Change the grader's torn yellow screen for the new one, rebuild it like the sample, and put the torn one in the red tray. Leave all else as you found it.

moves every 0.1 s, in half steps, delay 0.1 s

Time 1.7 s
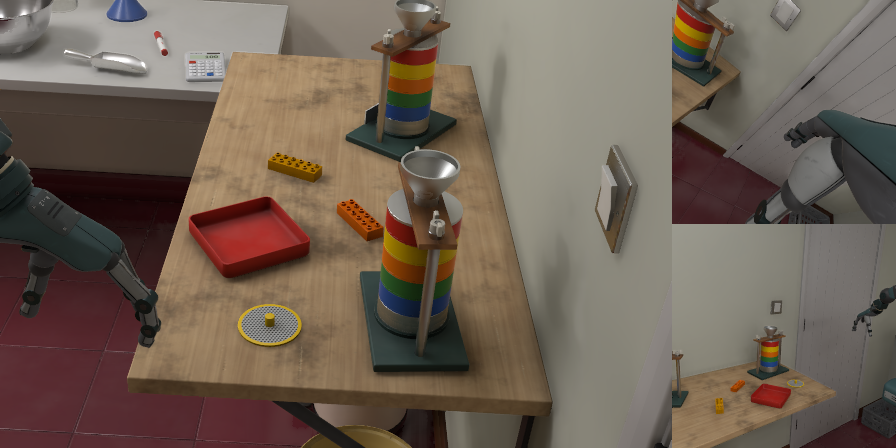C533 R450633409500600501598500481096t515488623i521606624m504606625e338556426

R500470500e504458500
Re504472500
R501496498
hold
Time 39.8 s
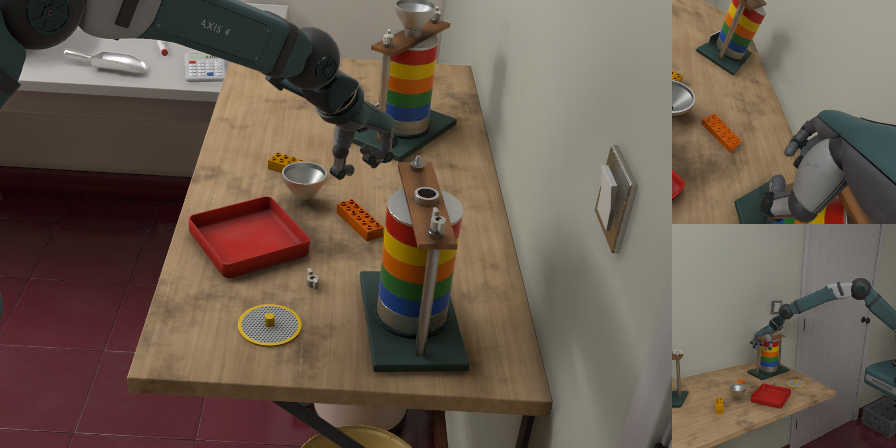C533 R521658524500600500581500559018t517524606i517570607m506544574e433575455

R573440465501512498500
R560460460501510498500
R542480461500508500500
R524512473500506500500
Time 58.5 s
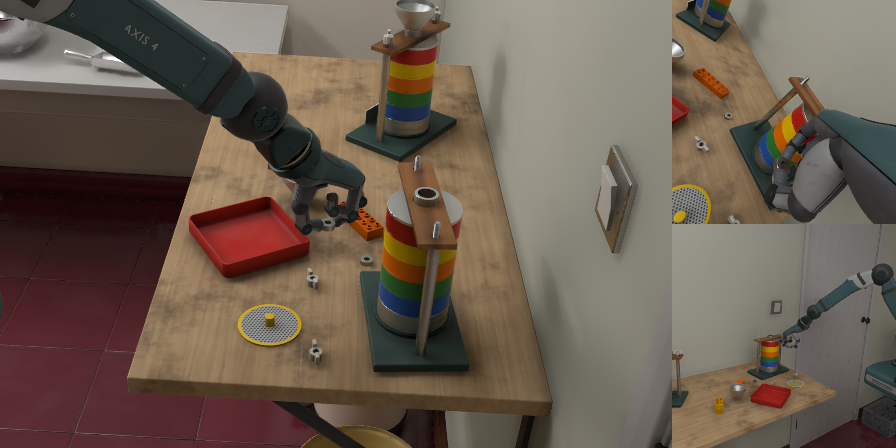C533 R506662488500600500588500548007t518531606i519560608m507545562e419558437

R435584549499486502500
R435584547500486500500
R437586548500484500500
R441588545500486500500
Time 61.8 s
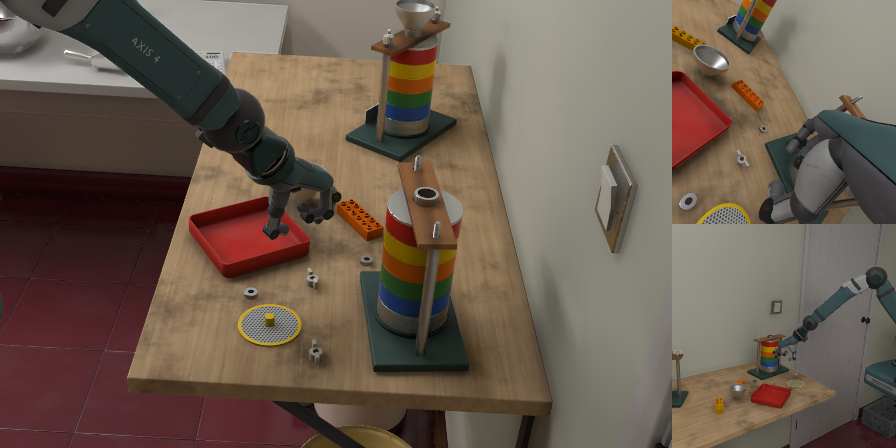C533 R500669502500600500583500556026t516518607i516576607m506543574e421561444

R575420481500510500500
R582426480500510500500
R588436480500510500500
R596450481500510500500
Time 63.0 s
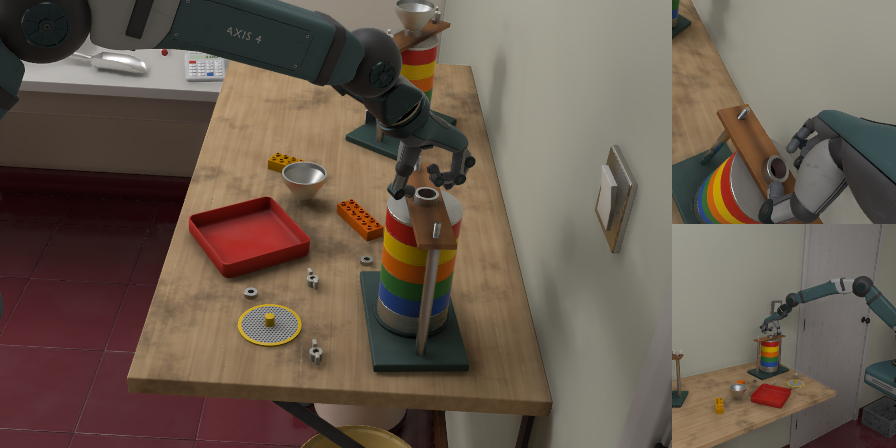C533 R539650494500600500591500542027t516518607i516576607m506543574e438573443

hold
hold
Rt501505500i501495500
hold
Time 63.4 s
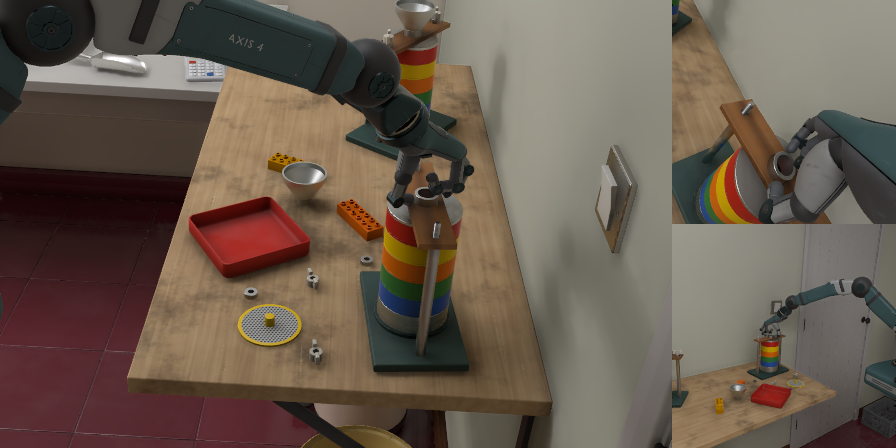C533 R539653494500600500591500542027t516518607i516576607m506543574e438574443

Ri500495500
Ri500495500
Rt500501500i500495501
Ri501495500
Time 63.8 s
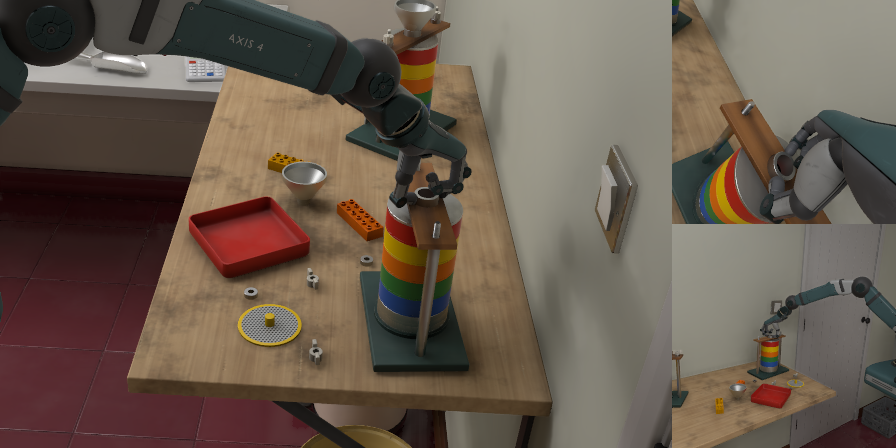C533 R539653494500600500591500542019t517523607i517569608m506543574e438574443

Rt500503500i500495500
Rt500500499i500499499
Rt500503499i500497499m500500499
Rt500505498i501495497m500500497
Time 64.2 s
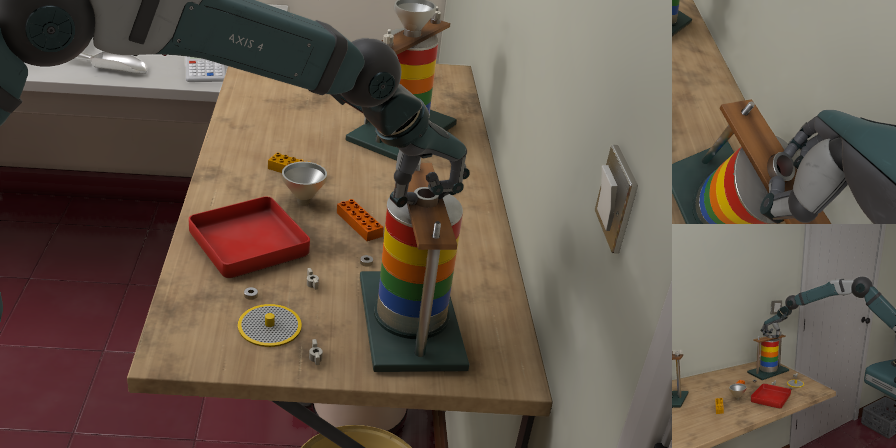C533 R539653494500600500591500542017t517523607i517566608m506543574e438574443

Rt500506498i501494497
Rt500506498i501493497m500500497
Rm500500497
Rm500500497
Rm500500497
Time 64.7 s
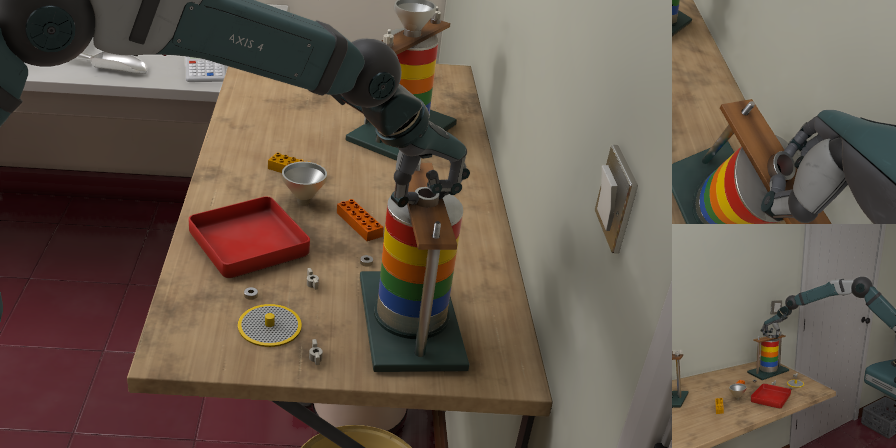C533 R539653494500600500591500542015t517525607i517566608m506543570e438574443

R500498500
R500488500m500500497
R500474500
R499466497m500500497
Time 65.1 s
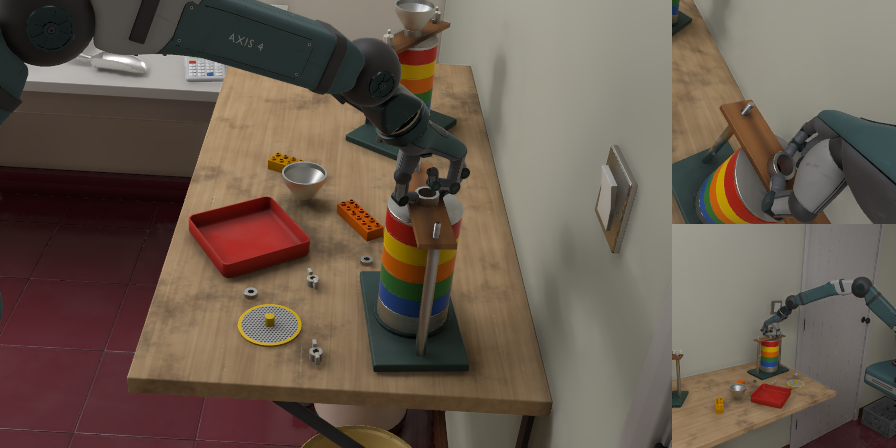C533 R539652494500600500591500542015t517525607i517567608m506544566e438573443

R499464497
R498458499
R492456499m500501499
R472468495500498500500
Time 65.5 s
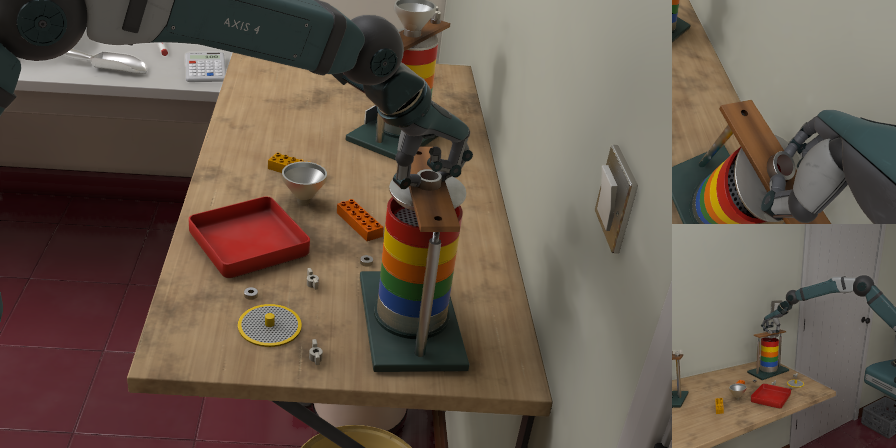C533 R539645494500600500591500542015t517525607i517567608m506544564e436572442

R447486491
R421504487500496500500
R405518483500496500500
R400530481500494500500
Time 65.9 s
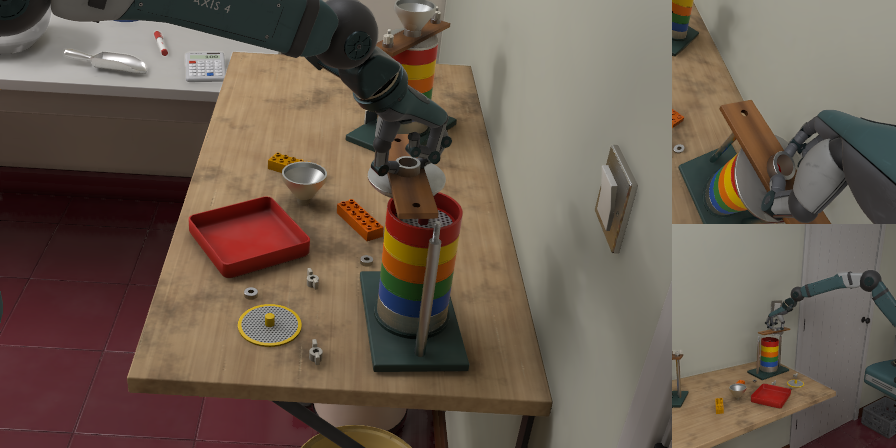C533 R529641492500600500590500543015t517525607i517567608m506544563e428564440

R400540481
R404550480499496502500
R411556481499496502500
R415564480499494502500
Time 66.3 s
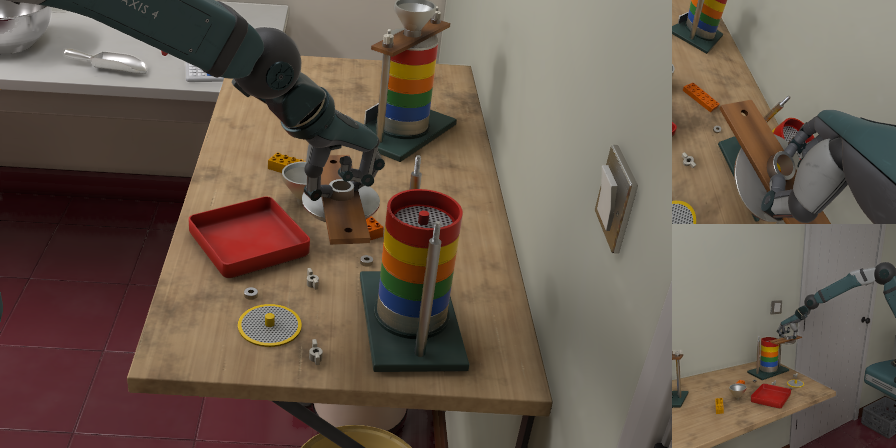C533 R509649488501600500589499546015t517525607i517567608m506544563e415556435

R418570479
R420570480499496502500
R421570481499494502500
R421570483500494500500
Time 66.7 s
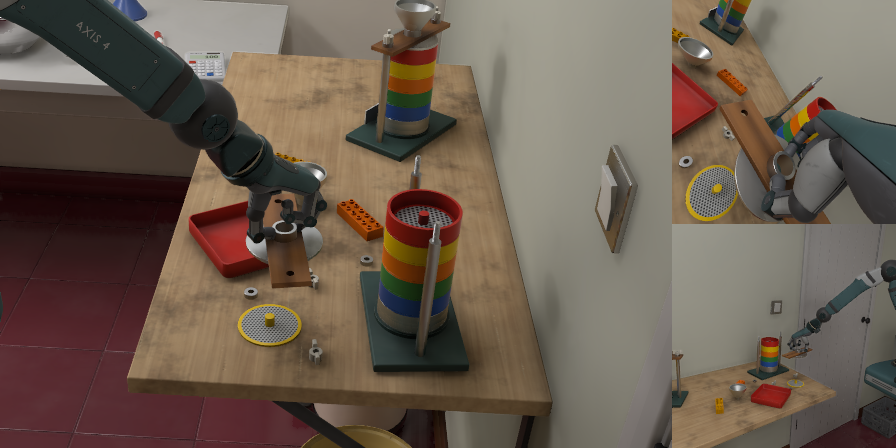C533 R491664484500600500587500549015t517525607i517567608m506544563e410553433

R421572483500494500500
R420572484499492502500
R420572484499492502500
R427574487500492500500
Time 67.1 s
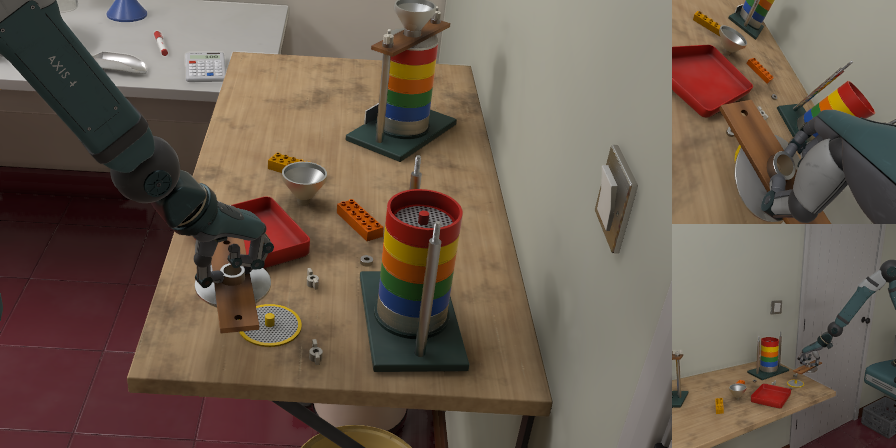C533 R475679480500600500585500553015t517525607i517567608m506544563e410554435

R439574490500494500500
R463566496
R484554498
R496540500
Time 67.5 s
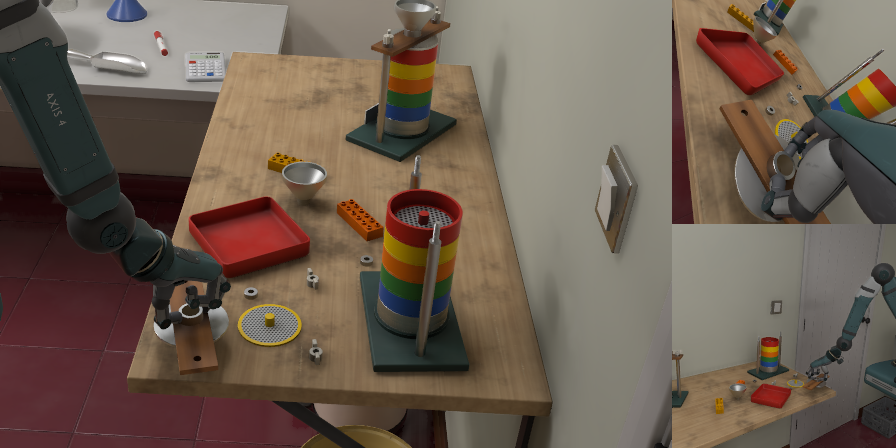C533 R463694478500600500582500557015t517525607i517567608m506544563e417558442

R500524500500500500500
R500510500
hold
hold
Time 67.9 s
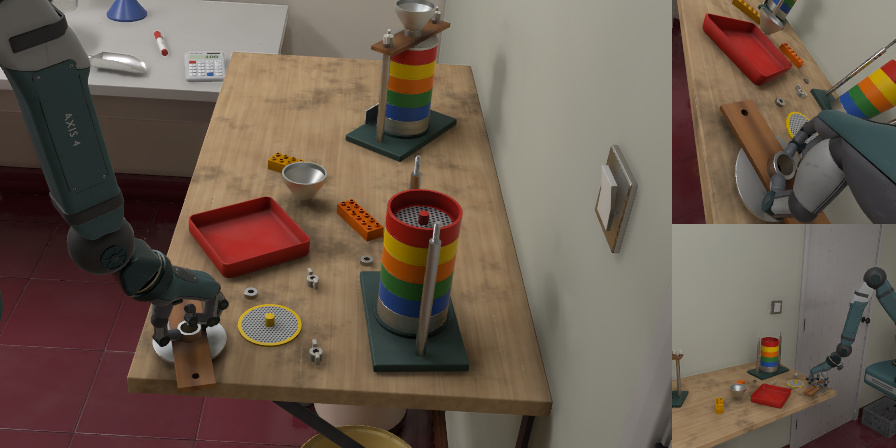C533 R462700478500600500582500557015t517525607i517567608m506544563e422562445

R500502500t501503499i501496499
Rt500501500i500499500
Rt500498500i500502500
Rt499495500i499504500
Rt499492500i499509499m500499503
Rt498493500i499508499m500500506
Rt499497500i499506500m500499507
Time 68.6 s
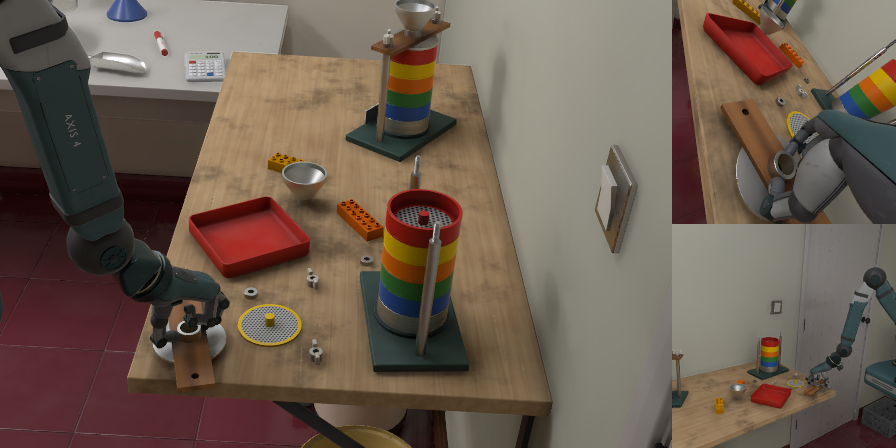C533 R462700478500600500582500557022t516521607i517571608m506544564e422562445

Ri500501500m500500506
R500488500t501501500m500500505
R500468500m500500504
R510444502t500494507i499510512
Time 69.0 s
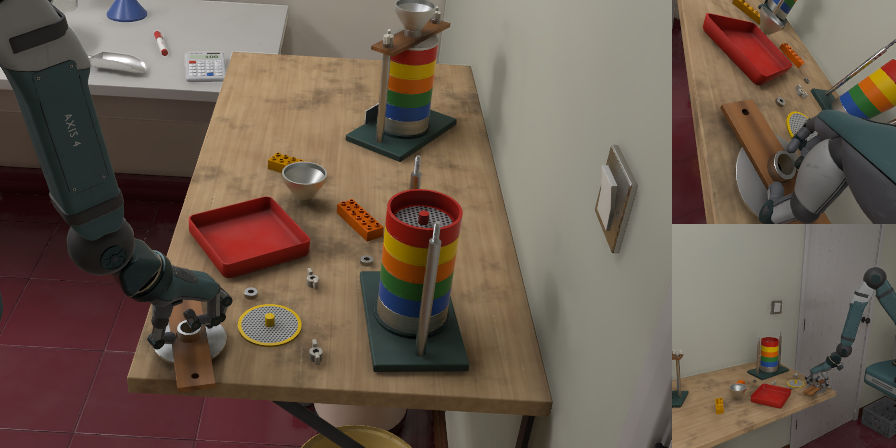C533 R462699478500600500582500557028t516517607i516576607m506544572e421562445

R527424507500502500500t500487515i499521518
R550414514500504500500t499475516i499527513
R568414519500506500500t499476509
R578416521500506500500t501484501i501507499
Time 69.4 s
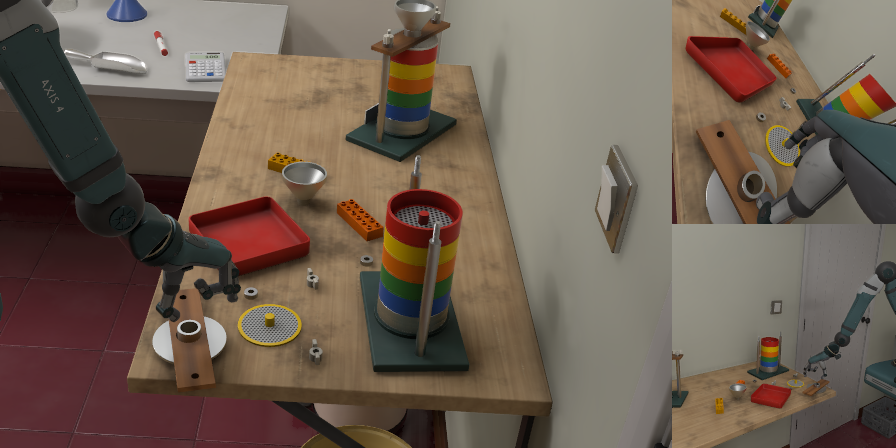C533 R468685480500600500583500556052t516504622i515598624m506543574e411555437

R582416523500506500500t500494499
R582418521500506500500
R582420521500506500500
R584424522500506500500
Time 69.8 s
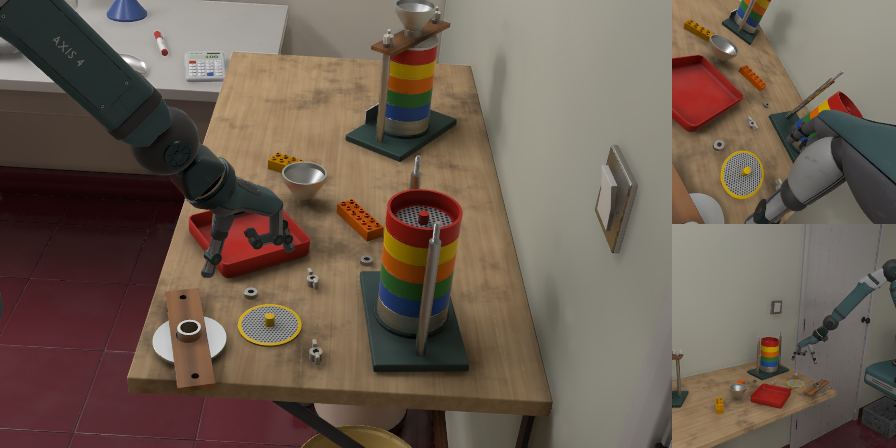C533 R484667484500600500585500552071t516488623i516605623m506543574e408553434

R587426520500506500500
R591430520501506498500
R596438520501506498500
R602450520501506498500
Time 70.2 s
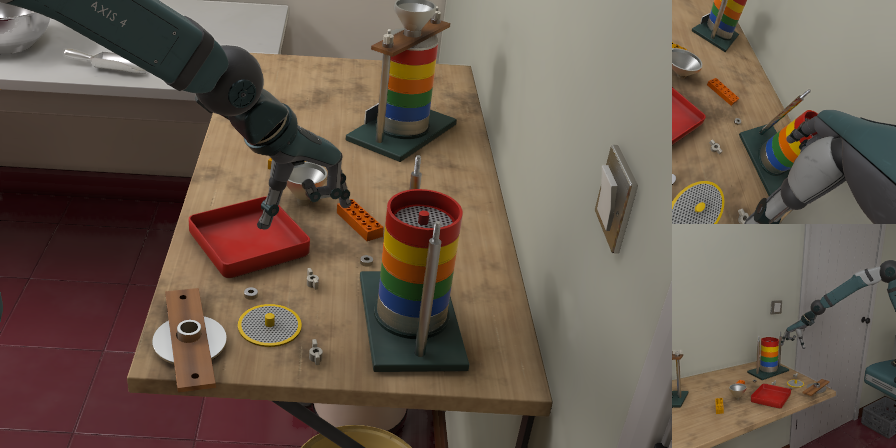C533 R502652489500600500588500548071t516488623i516605623m506543574e413554434

R609464519500506500500
R612476518500506500500
R608482516501506498500
R592492514
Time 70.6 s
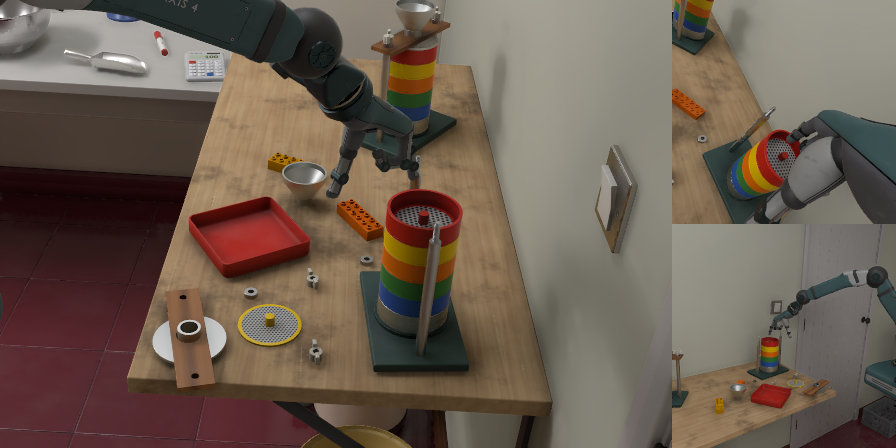C533 R524643493499600500590501544071t516488623i516605623m506543574e426562439

R563506509501502498500
R535512504501502498500
hold
R503500499
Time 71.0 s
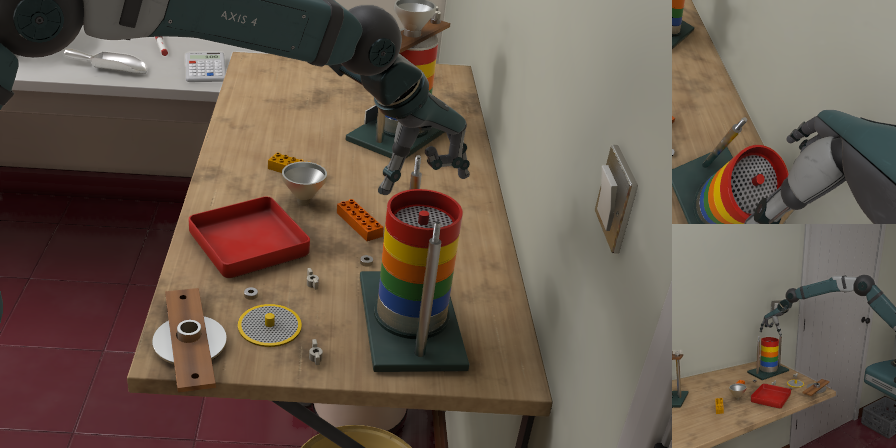C533 R539644495499600500591501542071t516488623i516605623m506543574e436572443

hold
hold
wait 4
Rt500499500i500502500m500500501
Rt500493497i501508497m499504513
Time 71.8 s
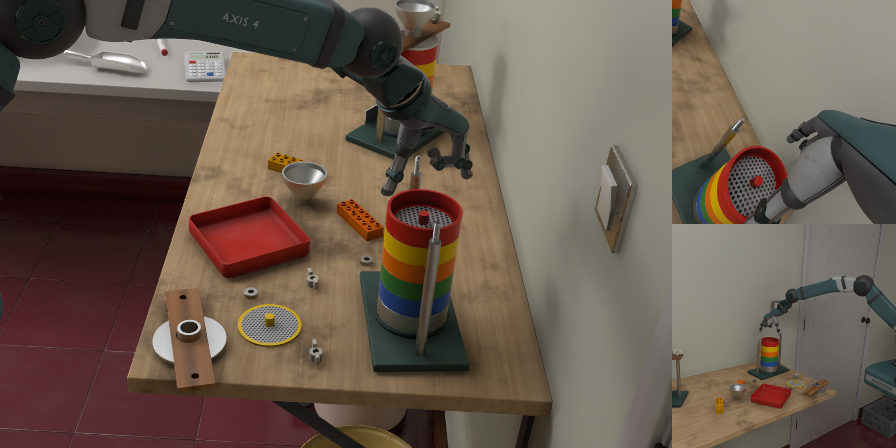C533 R539644495500600500591500542071t516488623i516606623m506543574e436572443

Rt499485492i503516491m498527535
Rt501479487i505517489m498565538
Rt500482486i504516488m499578519
Rt498490491i503510491m500557500
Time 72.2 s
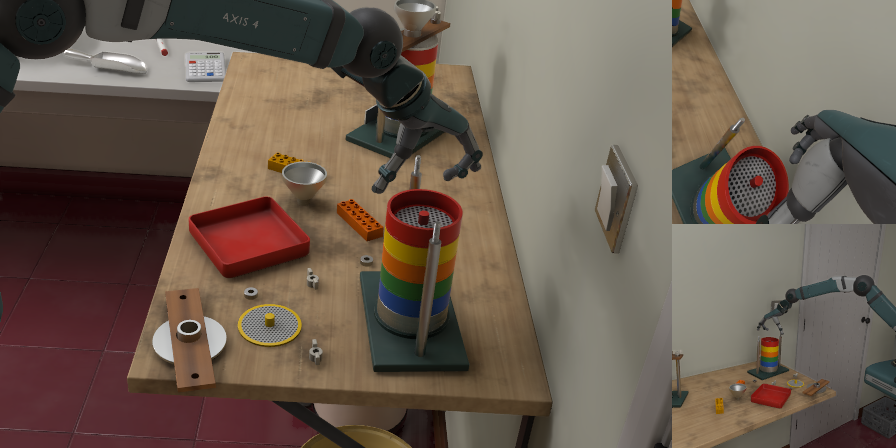C533 R539644495500600500591500542096t516471614i519622614m504585616e436572443

Rt499496495
Rt500499498m500511495
Rt501499499
R500508500t500507507i500488510m500491509
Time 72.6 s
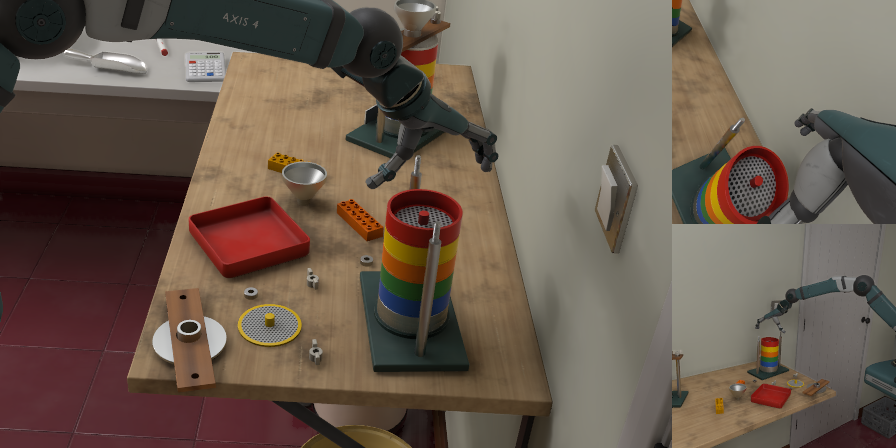C533 R539644495500600500591500542096t515464607i521629607m504628609e436572443

R500520500t500512510m500489510
R497532501i500487510m500487510
R499538502t500509505m500494504
R500538500i500493504m500494504
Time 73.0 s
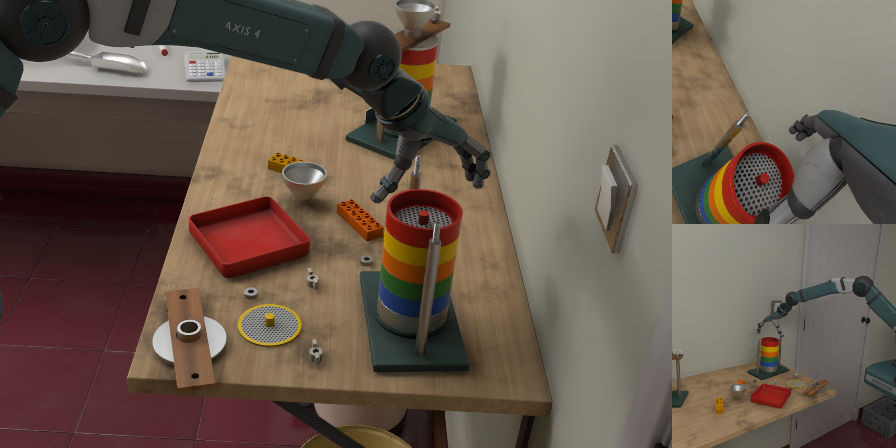C533 R539649495500600500591500542096t515475616i521617618m504617619e437572443

R501532498t500504502m500496502
R498520499t500504502i500487506m500487505
R500510500t500505503m500487504
R500506500t500508504i500489503m500488502
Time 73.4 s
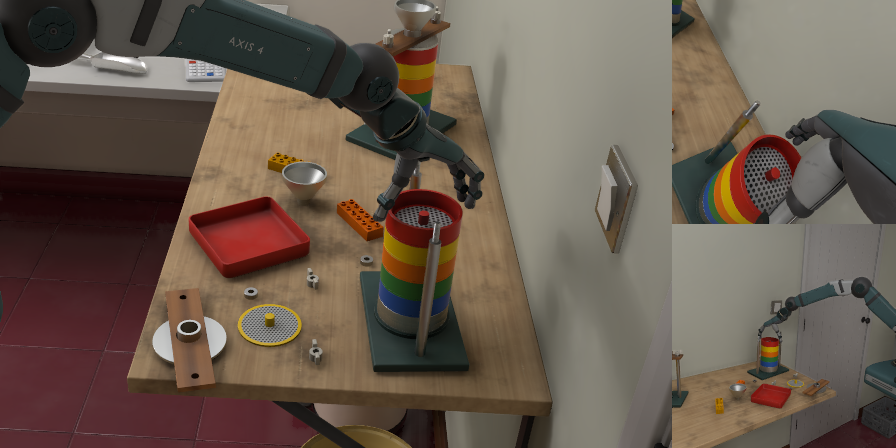C533 R539654495500600500591500542096t515481619i521607623m504607624e438574444

Rt500507504i500492501
Rt500510503i500499500m500495500
Rt500505501i500501500m500499500
Rt500506501i500494501m500497500
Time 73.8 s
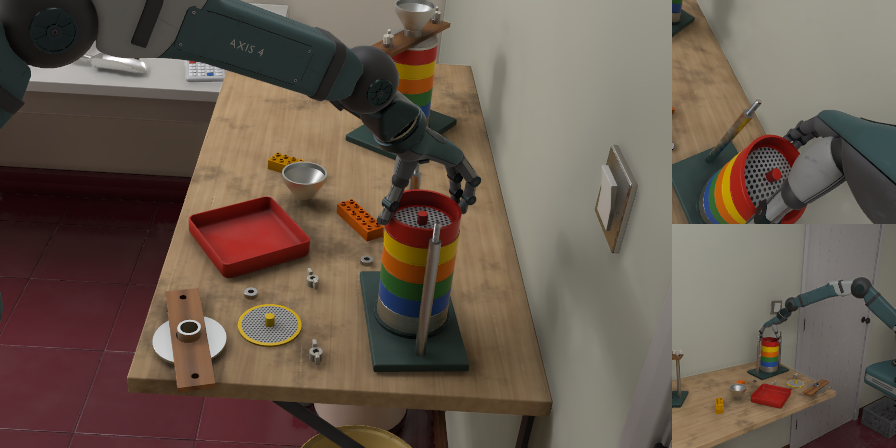C533 R539655495500600500591500542096t515487622i521600625m504599625e438574444

Rt500512504i500488502m500494501
R500502500t500518505i499485502m500492501
hold
Rt500521505i499485501m500491500
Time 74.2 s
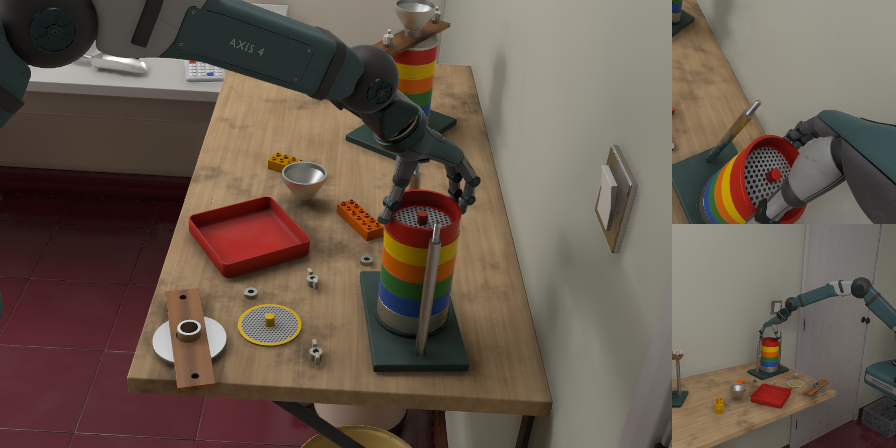C533 R539655495500600500591500542095t515488623i521597626m504598626e438574444

hold
hold
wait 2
R500492500
R498478499
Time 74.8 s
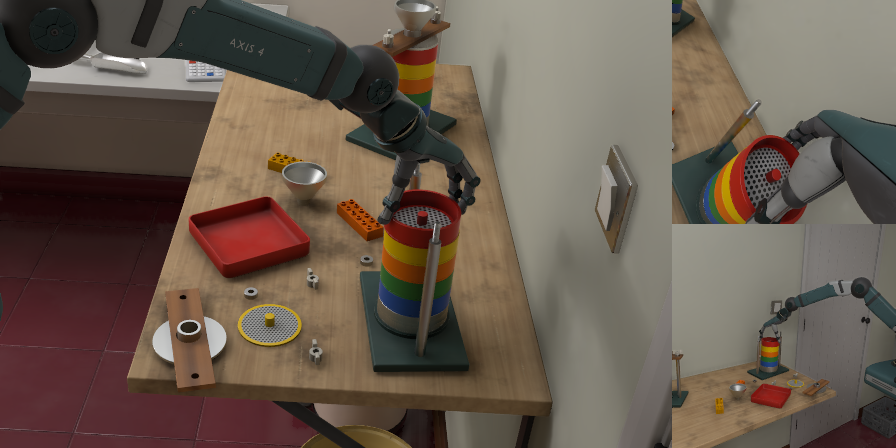C533 R539655495500600500591500542094t515488623i521596626m504597626e439574444

R487462499
R471456501501498498500
R440468510500494500500
R414484521500490500500
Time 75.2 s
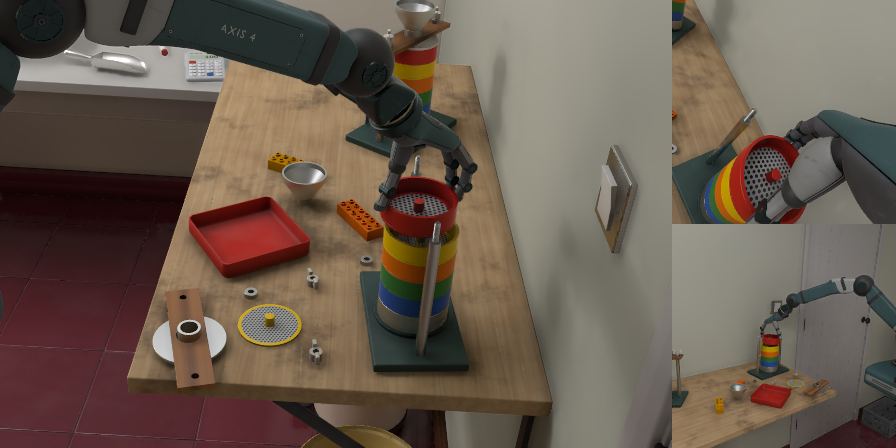C533 R536649495500600500590500543094t515488623i521596626m504597626e435571443

R402500540500486500500
R404510556500482500500
R414522573499480502500
R423532583499480502500
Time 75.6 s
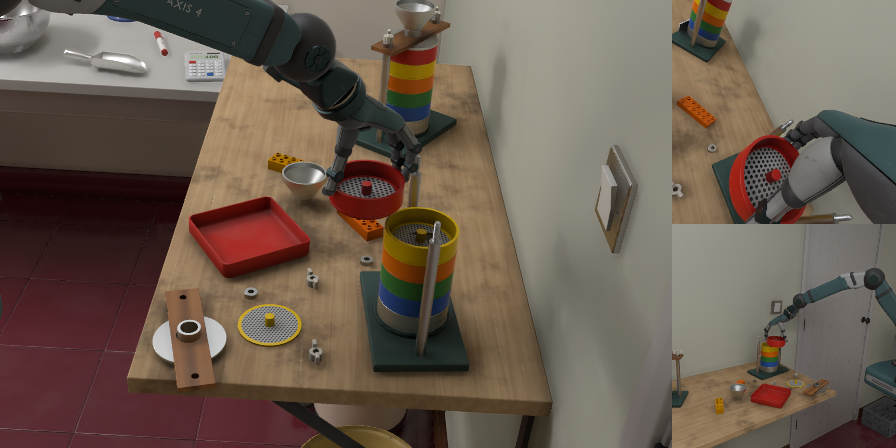C533 R518648502501600500586499551094t515488623i521596626m504597626e424562442

R431538589499480502500
R435540590500482500500
R435544590502482501500
R435544590502482501500
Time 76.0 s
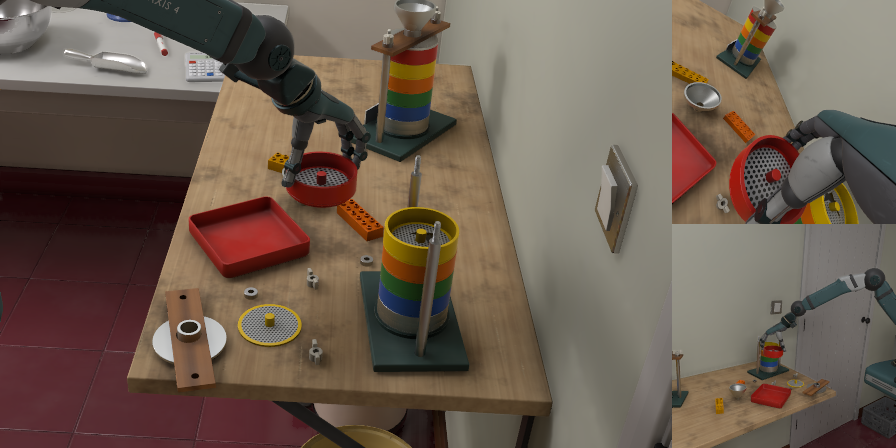C533 R503655520500600500578500563094t515488623i521596626m504597626e421564449

R435544590500482500500
R437542591500480500500
R435542590500482500500
R433542589502482501500
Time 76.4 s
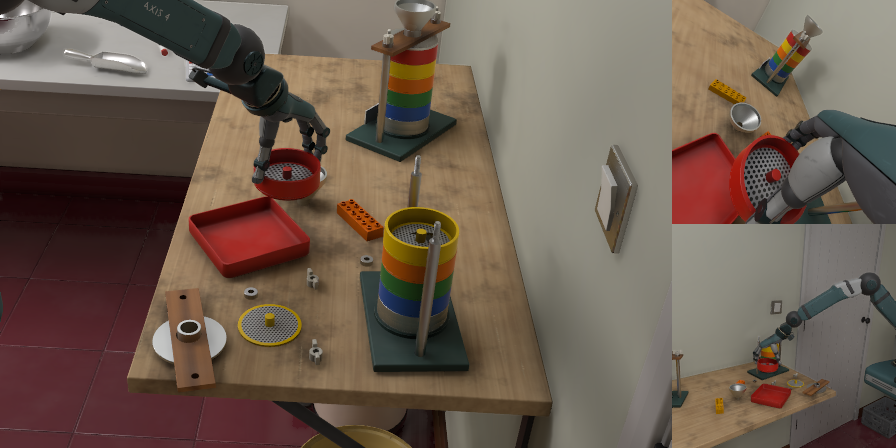C533 R491665539500600500568500573094t515488623i521596626m504597626e421569459

R436544588502482501500
R438544589500482500500
R438546589500484500500
R440548588502484501500
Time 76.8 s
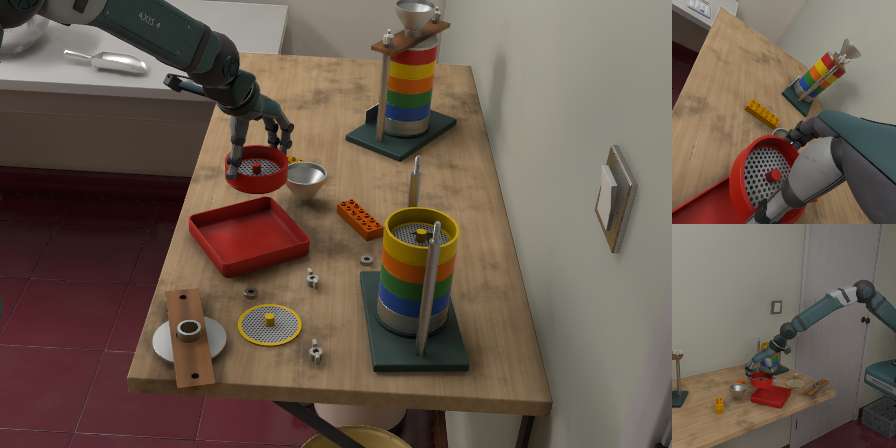C533 R478674557500600499558501581094t515488623i521596626m504597626e420577470

R447552582503486499500
R456556571503488499500
R472560547
R487556521
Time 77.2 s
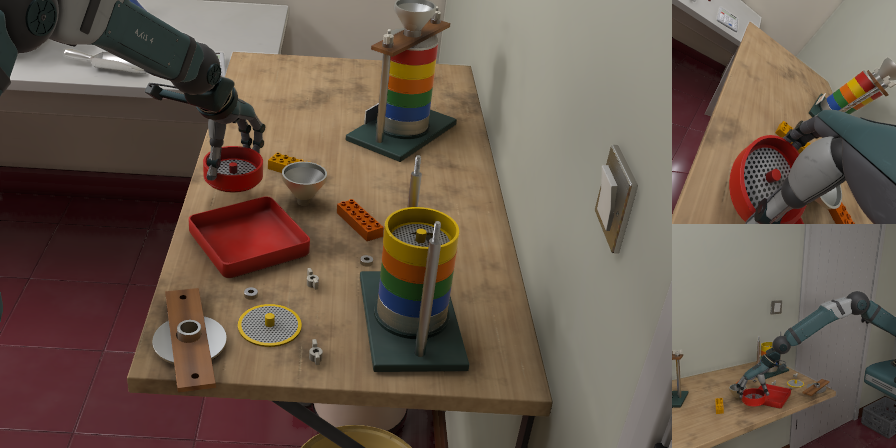C533 R467685574500600500549500587094t515488623i521596626m504597626e418588481

R496542505500500500500
R498526499
R500512500
hold
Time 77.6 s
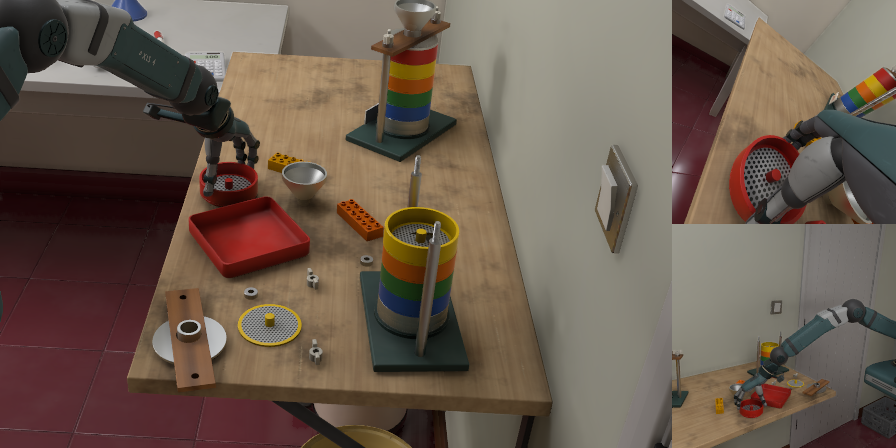C533 R466695577500600500549500587094t515488623i521596626m504597626e419595484

hold
Rt500510503i500493501m500496500
Rt499500500i500499500m500499500
Rt500498499i500502500m500502500
Rt500497499i500503500m500505500
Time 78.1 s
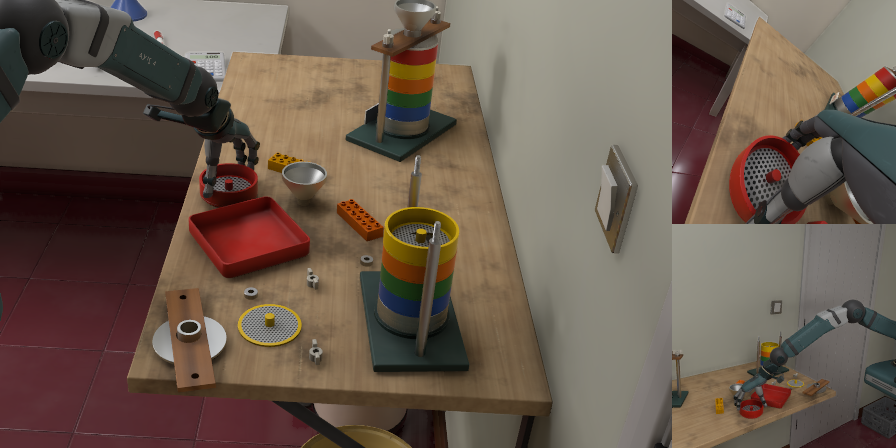C533 R466695577500600500549501587096t515486622i521597625m504597625e419595485

Rt500492495i500511497m500515497
Rt500491495i500513496
Rt500498498
Rt501503501m500502499
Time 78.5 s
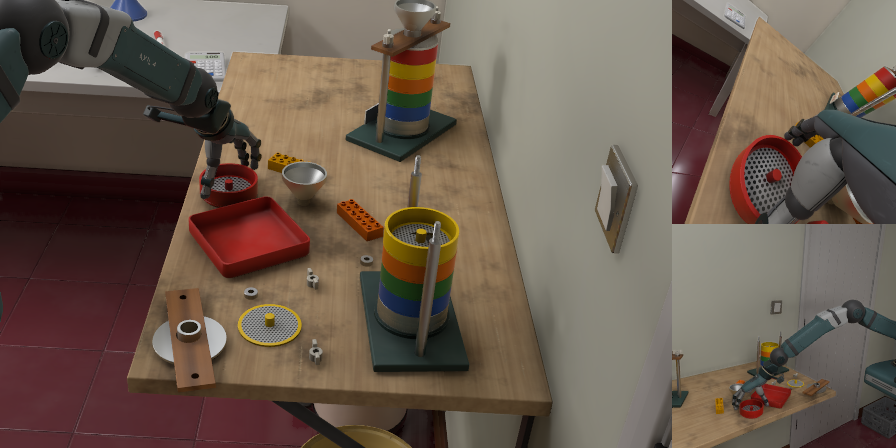C533 R466695577500600500549500587096t515478618i521609622m504611623e419595485

R498490499
R498472499
R507454494
R517444485500504500500
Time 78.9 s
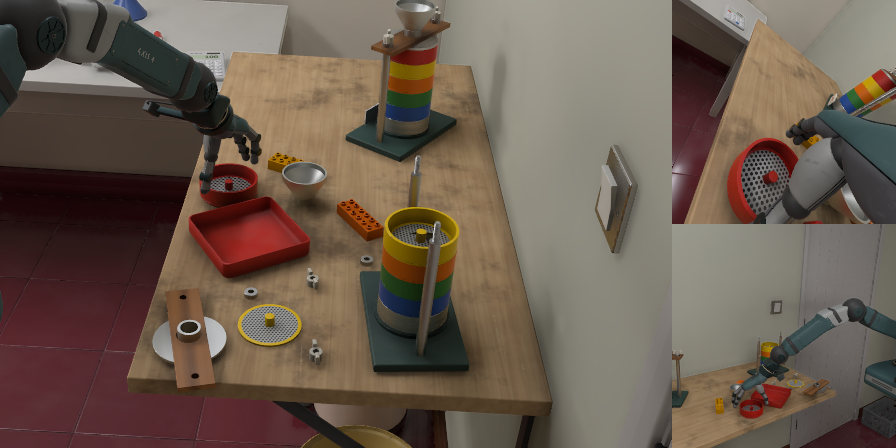C533 R466692577500600500549500587096t516482620i521611621m504612623e419594484

R536444469500508500500t499511505i500486504m500488503
R558450453500512500500
R574456440500514500500t500511504m500489502
R580460436500516500500t500509501i500490500m500487500
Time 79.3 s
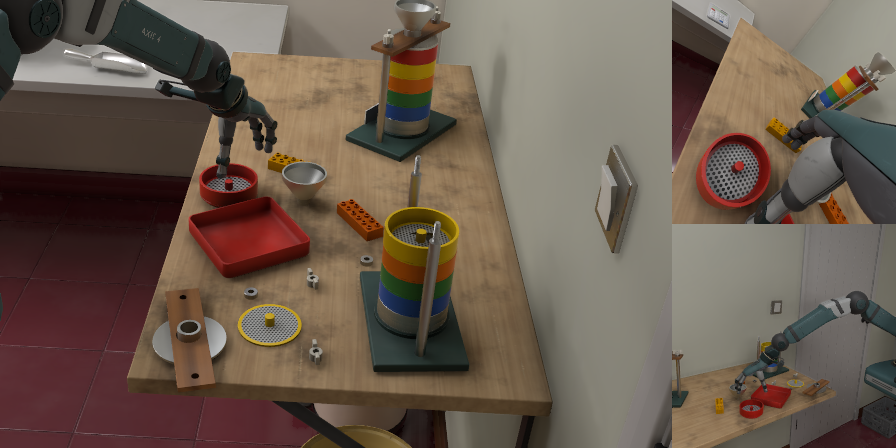C533 R475681569500600500554500584095t515491624i521599625m504601625e420587479

R580462436500516500500t500510500i500488500m500488500
R581462434500516500500t500510500i500488500m500488500
R579462433500516500500t500510499i500487500m500488500
R580462431500516500500t500511500i500488500m500488500
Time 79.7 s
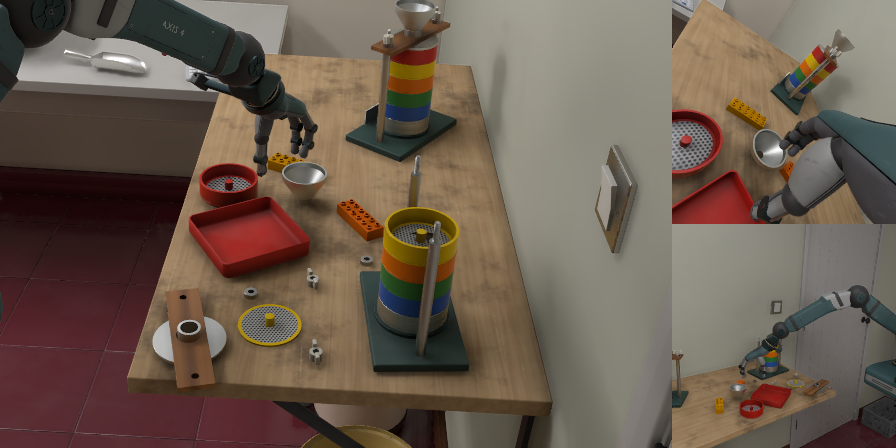C533 R491673556500600500564500577068t515503625i521586625m504587625e424581471

R582462432500516500500t500511500i500488500m500488500
R580464431500516500500t500511500i500489500m500488500
R582464432500516500500t500510500i500495500m500495500
R580464431500516500500t500510500i500496500m500495500
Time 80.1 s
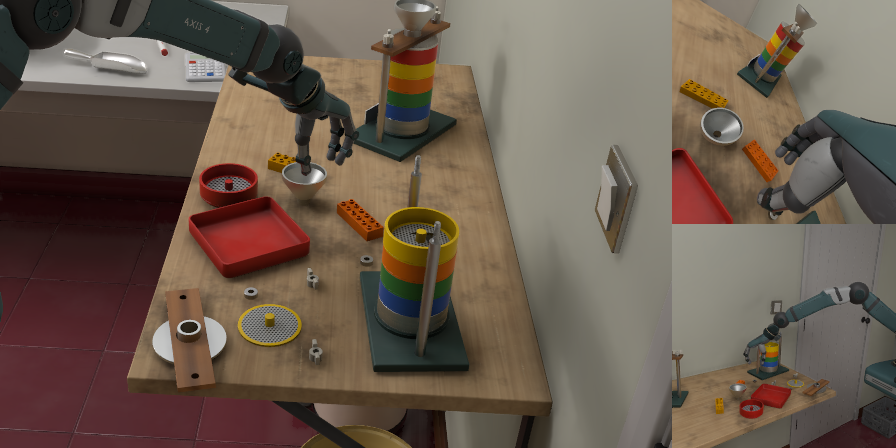C533 R507665542500600500573500569040t515516625i521571625m504572625e429579464

R579464429500516500500t500501500m500499500
R577464428500516500500t500505499i500493499m500495499
R577466423500516500500t500502500i500499500m500499500
R572472419500516500500t500509498i500496499m500498499
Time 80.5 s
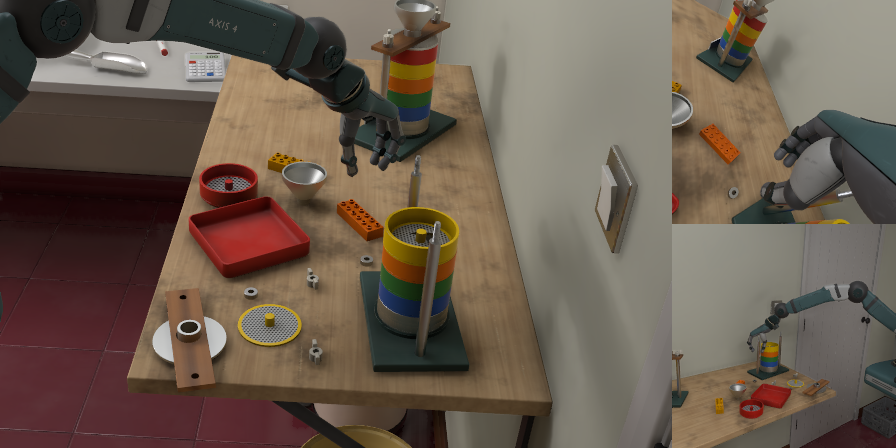C533 R523657528500600500580500560029t515523624i521566625m504568625e434578458

R564474414500516500500t500502500i500502500m500500501
R556478406500516500500t500504500i500498500m500498500
R545482400500516500500t500497501i500502501m499500500
R542486383500518500500t500499500m498495498
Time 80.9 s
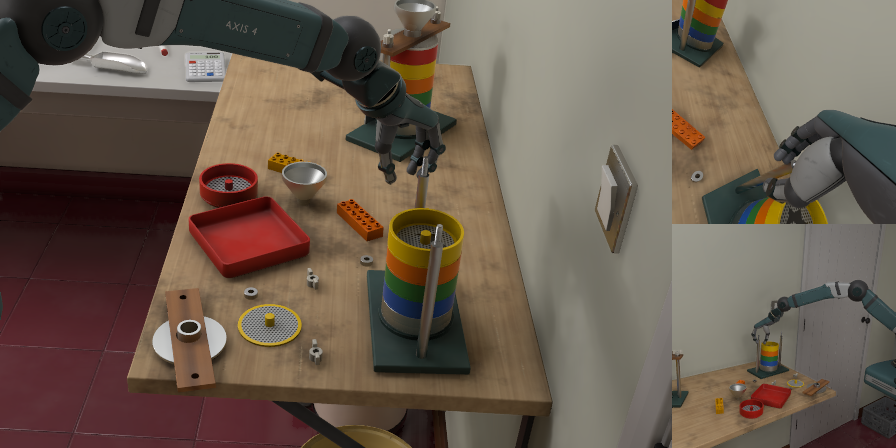C533 R534652513500600500586500551028t515527624i521565625m507576627e437577451

R530500385499516502500t500499500i500502500m497487497
R518518404498514504500m495482497
R510530428m493475496
Rm493478495
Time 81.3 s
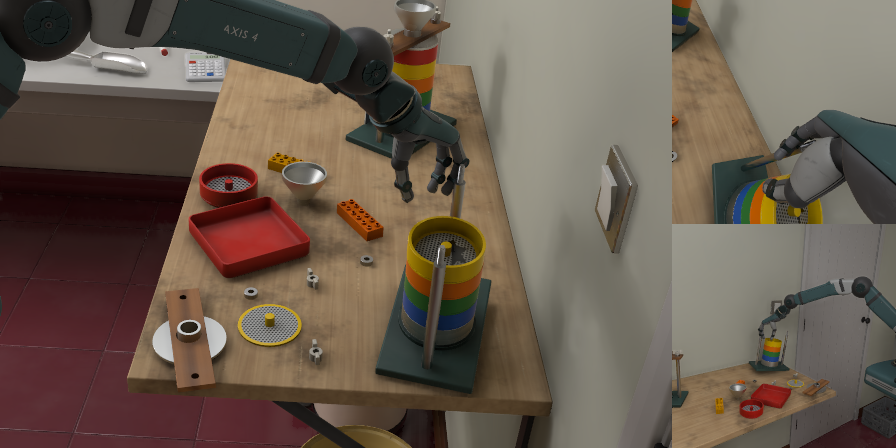C533 R538651498501600500590499544031t515526624i521567625m509577626e437573445

R507504479m497491498
R500500500m499501501
R498500506m500505502
R499500502
